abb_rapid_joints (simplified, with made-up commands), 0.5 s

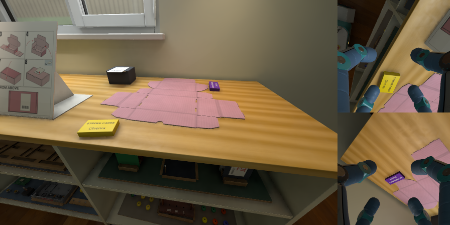R joints 77 83 -42 107 93 -97 -39, 481 -374 312, 34 0 -94, 14 99 5, 55, tips 0 -35 123, 35 0 123, 0 34 123, -34 0 123. L joints 78 106 -74 133 98 -67 -70, 363 379 173, 20 -9 -98, 42 91 1, 55, tips 0 34 123, 35 0 123, 0 -34 123, -34 0 123. Torso joints 349. Base. Head 0 31. Camera 168 0 222, 86 0 -52, 0 -100 0
T_ROB_R: MoveAbsJ [77.1,83.3,-42.3,106.7,92.7,-97.2,-38.5], v10, fine, tool0;
T_ROB_R: g_MoveTo 55.4;
T_ROB_R: Set_thumb [0.0,-34.6,123.0];
T_ROB_R: Set_index [34.5,0.0,123.0];
T_ROB_R: Set_middle [0.0,34.2,122.9];
T_ROB_R: Set_ring [-34.3,0.0,122.8];
T_ROB_L: MoveAbsJ [78.5,105.9,-73.7,132.9,98.0,-67.1,-69.5], v10, fine, tool0;
T_ROB_L: g_MoveTo 55.4;
T_ROB_L: Set_thumb [0.0,34.3,122.9];
T_ROB_L: Set_index [34.7,0.0,123.2];
T_ROB_L: Set_middle [0.0,-34.5,123.2];
T_ROB_L: Set_ring [-34.2,0.0,123.0];
Set_torso [349.3];
Set_base [0.0,0.0,0.0];
Set_head [-0.1,31.0];

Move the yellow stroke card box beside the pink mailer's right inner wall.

T_ROB_R: MoveAbsJ [73.9,73.2,-43.3,118.5,83.4,-86.3,-45.0], v300, fine, tool0;
T_ROB_R: g_MoveTo 115.5;
T_ROB_R: Set_thumb [0.0,-64.7,123.4];
T_ROB_R: Set_index [65.2,0.0,123.2];
T_ROB_R: Set_middle [0.0,65.1,123.3];
T_ROB_R: Set_ring [-65.2,0.0,123.1];
T_ROB_L: MoveAbsJ [78.5,106.0,-73.7,132.9,98.0,-67.1,-69.6], v10, fine, tool0;
T_ROB_L: g_MoveTo 56.3;
T_ROB_L: Set_thumb [0.0,35.2,123.1];
T_ROB_L: Set_index [35.3,0.0,123.2];
T_ROB_L: Set_middle [0.0,-34.8,123.3];
T_ROB_L: Set_ring [-33.8,0.0,123.2];
Set_head [0.0,31.0];
